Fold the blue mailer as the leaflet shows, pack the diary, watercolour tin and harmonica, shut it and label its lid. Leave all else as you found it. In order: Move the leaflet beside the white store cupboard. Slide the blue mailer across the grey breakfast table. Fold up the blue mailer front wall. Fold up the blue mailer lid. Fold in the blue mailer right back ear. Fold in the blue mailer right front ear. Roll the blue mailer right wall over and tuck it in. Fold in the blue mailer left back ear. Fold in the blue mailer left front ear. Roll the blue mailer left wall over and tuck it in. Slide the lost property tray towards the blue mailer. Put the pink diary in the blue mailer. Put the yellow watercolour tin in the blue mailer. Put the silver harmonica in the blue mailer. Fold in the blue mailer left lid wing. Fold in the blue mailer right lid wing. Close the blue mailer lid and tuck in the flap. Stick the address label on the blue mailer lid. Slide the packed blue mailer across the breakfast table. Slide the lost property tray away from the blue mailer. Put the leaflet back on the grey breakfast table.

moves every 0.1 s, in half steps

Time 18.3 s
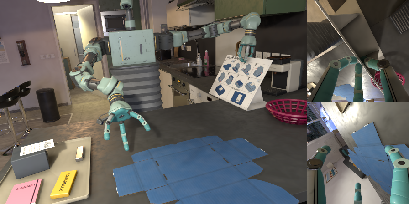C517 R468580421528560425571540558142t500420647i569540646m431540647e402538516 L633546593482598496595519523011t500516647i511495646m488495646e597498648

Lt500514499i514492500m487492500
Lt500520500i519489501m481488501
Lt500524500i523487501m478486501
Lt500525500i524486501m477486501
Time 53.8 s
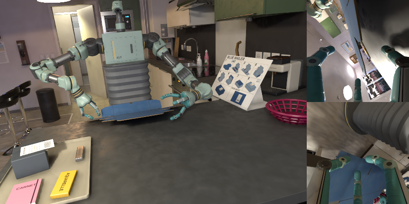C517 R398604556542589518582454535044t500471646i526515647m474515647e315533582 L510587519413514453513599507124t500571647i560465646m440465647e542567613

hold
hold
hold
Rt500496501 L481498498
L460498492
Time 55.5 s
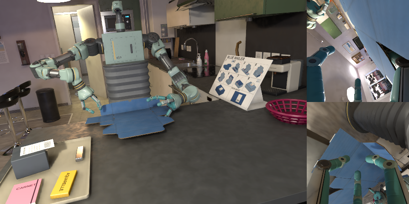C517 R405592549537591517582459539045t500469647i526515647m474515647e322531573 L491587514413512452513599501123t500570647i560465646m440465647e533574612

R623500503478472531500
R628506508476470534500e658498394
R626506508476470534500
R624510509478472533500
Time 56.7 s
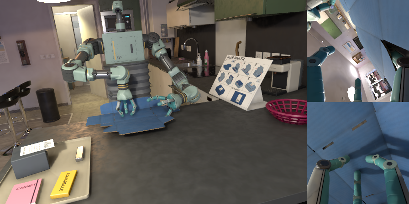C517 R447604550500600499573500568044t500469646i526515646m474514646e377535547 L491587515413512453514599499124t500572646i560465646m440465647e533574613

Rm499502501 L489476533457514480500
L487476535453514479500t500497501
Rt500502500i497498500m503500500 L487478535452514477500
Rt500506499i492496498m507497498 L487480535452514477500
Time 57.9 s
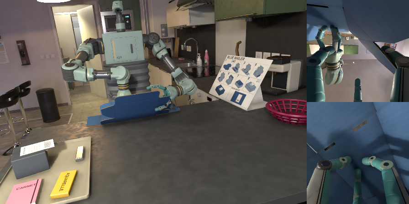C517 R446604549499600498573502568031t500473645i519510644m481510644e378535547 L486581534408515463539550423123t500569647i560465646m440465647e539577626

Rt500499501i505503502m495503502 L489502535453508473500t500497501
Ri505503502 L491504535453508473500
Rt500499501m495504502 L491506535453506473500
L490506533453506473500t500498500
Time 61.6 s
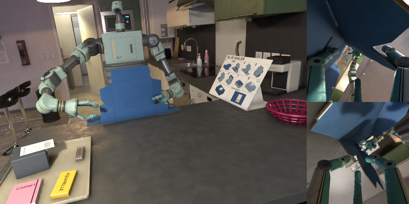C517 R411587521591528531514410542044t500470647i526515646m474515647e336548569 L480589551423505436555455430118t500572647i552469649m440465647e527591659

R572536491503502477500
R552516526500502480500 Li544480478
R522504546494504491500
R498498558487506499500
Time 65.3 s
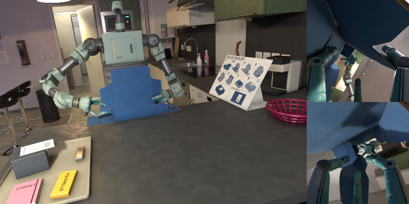C517 R420589542595528514516419556044t500469647i526515646m474515647e322554587 L480589551423505436555455430120t500572647i555469649m440465647e527591659

R469492519543514509500 L503526504
R454488526560520514500
R453486530562520514500 Lt500498500
R453486530562520516500 Li542481477
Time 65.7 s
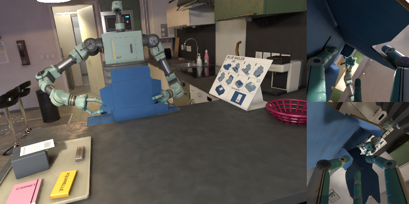C517 R412588547594531514528407523044t500469647i526515646m474515647e316548590 L480589551423505436555455430120t500571647i555468649m440465647e527591659

R455488530562520514500
R456490532560518514500
R455492538556516513500 Li541481478
R459500558543512509500
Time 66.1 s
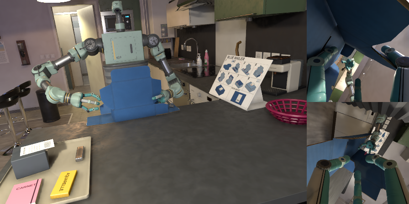C517 R404586553593534515536408485044t500469647i526515646m474515647e310539594 L480589551423505436555455430120t500571647i555468649m440465647e527591659

R467510576530510506500 Li540481478
R497514582515504503500
R529514572
R552508536
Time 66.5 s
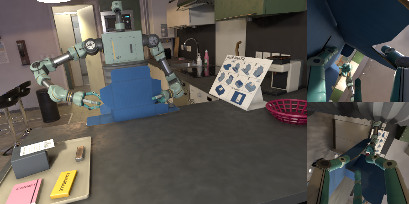C517 R404589566593534515537411475044t500469647i526515646m474515647e305534600 L480589551423505436555455430120t500571647i555469649m440465647e527591659

R555502499498498500500 Lt500500501
R544498466494496499500 Li540481479
R531498451492492500500
R527498445487488499500
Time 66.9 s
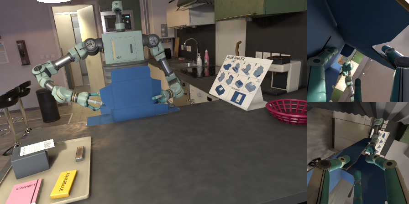C517 R411589561592534517537410479044t500469647i526515646m474515647e309540596 L480589551423504436555455430120t500572647i555468649m440465647e527591659

R531498444485486497500t500501500 Lt500499500i540481479
R541498453485484495500
R547498462487484497500 Li539481479
R555496472491486498500
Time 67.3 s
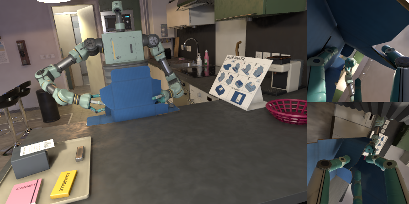C517 R418589553591534523537407491044t500470647i526515646m474515647e317546588 L480589551423505436555455430120t500572647i555468649m440465647e527591659

R559496481493488497500
R562498495498488498500
R562500503500488500500
R559498516502490502500
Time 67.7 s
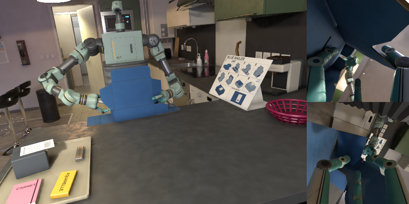C517 R428589552589533530536407495044t500470647i526515646m474515647e325550581 L480589551423505436555455430120t500572647i554468649m440465647e527591659

R556498525504492501500
R551498536509494502500
R543500542513494503500 Li541482479
R531500542513494505500
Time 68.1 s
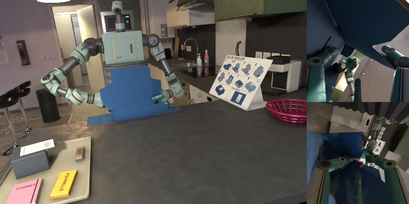C517 R436589558588533535538408491044t500470647i526515646m474515647e330553578 L480589551423505436555455430120t500572647i554468649m440465647e527591659

R520500537511496504500
R507498515 Li541481479
R492498491498502498500 Lt500500499
R474498465491504498500
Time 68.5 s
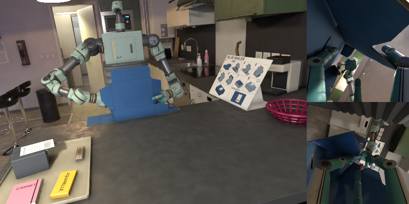C517 R437589560587533537539408489044t500470647i526515646m474515647e330553577 L480589551423504436555455430120t500572646i554469649m440465647e527591659

R459498451485506495500
R445498450487508497500t500499500
R435498461489510496500
R427498472494510499500 Lt500499501
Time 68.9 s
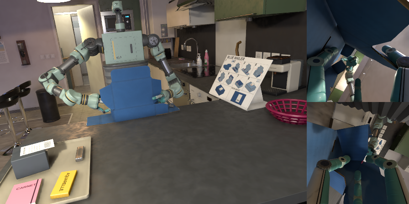C517 R427589552589533530536407495044t500470647i526515646m474515647e326551580 L480589551423505436555455430120t500572646i554469649m440465647e527591659

R429498482
R449498490498504500500
hold
hold
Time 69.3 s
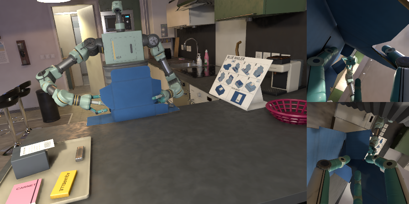C517 R418589550590534527536407495044t500469647i526515646m474515647e321547583 L480589551423505436555455430120t500572646i555468649m440465647e527591659

R504498499
hold
R496494503498500500500t500496500i504502500m496503500
R466474515491504498500t500487500i511506500m489507500 Li541481478
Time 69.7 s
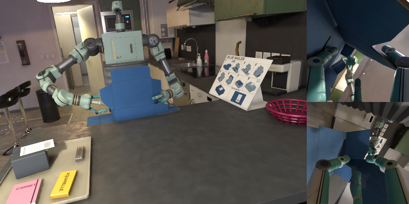C517 R418588550590534527536407495049t500467647i528516646m472516647e321547583 L480589551423504436555455430120t500572647i555468649m440465647e527591659

R432450528481508496500t500485500i513508500m486508500
R408446540474512495500
R404460549471514496500
R407498556471516496500 Li541481478
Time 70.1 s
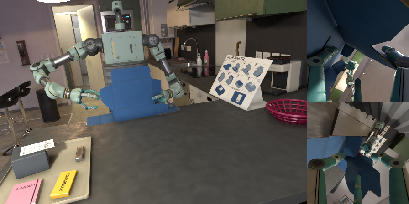C517 R402581557593535514534406508076t500454647i539523646m460523647e307535595 L479589551423505436555455430120t500572647i555469649m440465647e527591659

R419534560469520498500
R446570552471520498500 L503528504t500498501
R475590536473518499500 Li541480478
R502584508479514498500
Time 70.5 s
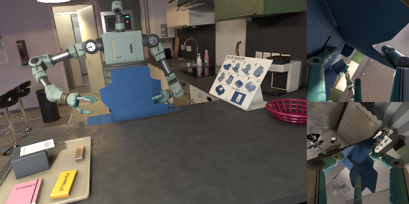C517 R393593565594534497534408520076t500454647i540523646m460523647e301527606 L479589551423504436555455430120t500571647i555469649m440465647e527591659

R517564484486510501500
R525532464
R528506457494500501500 Lt500499500
R522472469491494498500
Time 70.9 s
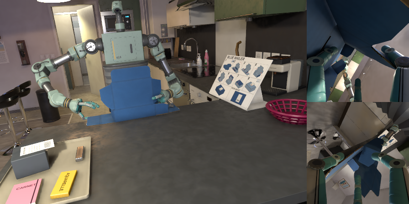C517 R396599559594534493535409524076t500454647i540523646m460523647e304536605 L479589551423504436555455430120t500571647i555469649m440465647e527591659

R517444484487490495500
R514424499483486489500
R518416507482482483500
R527420511481478475500
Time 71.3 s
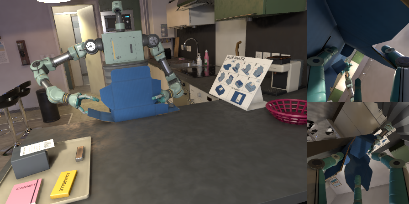C517 R399586558596526498525410536077t500452647i540523646m460523647e303533604 L479589551423504436555455430120t500571647i555469649m440465647e527591659

R537424511481476469500
R550434512484476464500t500502500 Li541480478
R558442512486476460500
R564460511485476456500t500502500 Lt500500501i542479478
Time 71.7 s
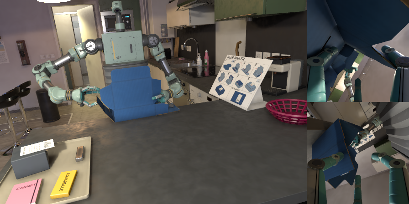C517 R407574561599505511499412547077t500453647i540523646m460523647e306539602 L479589551423504436555455430120t500571647i555468649m440465647e527591659

R564480511485480456500t500502500 Lt500500501
R556508515483492469500 Lt500499500
R545534519483508485500 Lt500499500
R532554526485526507500 Li539481478
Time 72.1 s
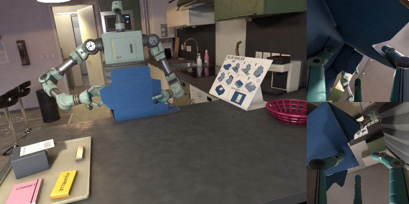C517 R416576563598490515483419556075t500455647i540523646m460523647e314554601 L480589551423504436555455430122t500571647i557467649m440465647e527591659

R525562530486536521500
R519560525489526535500t500499500 Li539482478
R517554513488510539500t500497500 Lt500499500i538482479
R514540497485496538500
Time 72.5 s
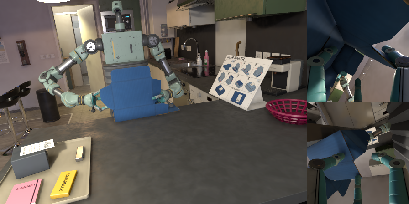C517 R420587567599510501507423563077t500454646i540523646m459523647e311553606 L479589552423504436555455430121t500572647i556468649m440465647e527591659

R514526489479492529500m501500500
R513508483473494516500 Li538481479
R514496481466496505500 Lt500499500
R515486476461498500500m502498500
